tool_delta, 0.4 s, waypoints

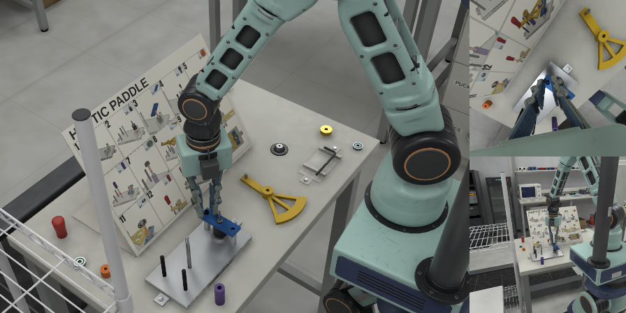R -59 925 825, 0 100 1, 96 0 29, 17. Base. Camera 1008, 0 69 72, 100 0 0

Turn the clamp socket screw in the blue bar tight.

R500499500500500466483 B500500500
